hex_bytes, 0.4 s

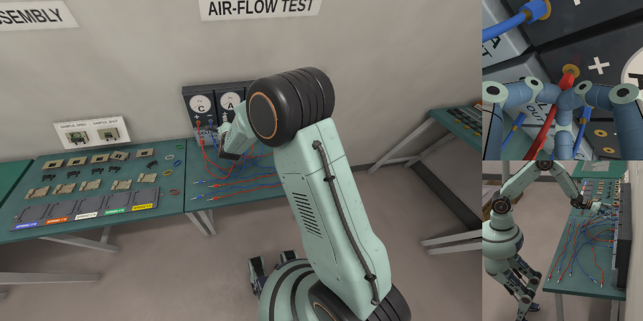R -71 530 605, -12 34 93, 77 -56 30, 0, tips 0 -10 133, 2 1 128, -8 6 134. Base. Head -10 54. Camera 693, 0 81 59, 100 0 0

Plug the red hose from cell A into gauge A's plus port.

81380B83E800800800D5D8008217D37D97EE7C58277E87A7800800800800800
